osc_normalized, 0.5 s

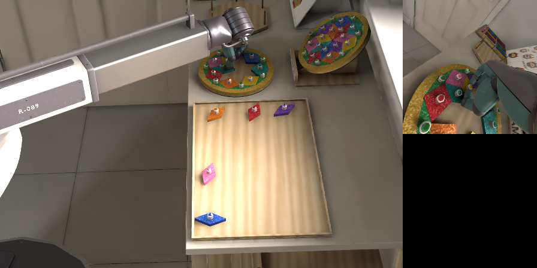R 569 606 14, 1 0 -100, -27 96 0, 0, tips 18 33 104, 19 62 104, 6 33 78, -8 30 72, -17 31 63. Camera 874 -870 1154, -19 70 -68, 97 22 -4

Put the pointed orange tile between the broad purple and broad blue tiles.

[0.002, -0.065, 0.151, 0.012, 0.001, -0.082, 0.85, 0.005, -0.001, 0.000, 0.000, 0.007, 0.000, 0.000, 0.010, 0.042, 0.000, 0.011, 0.040, -0.003, 0.004, 0.032]
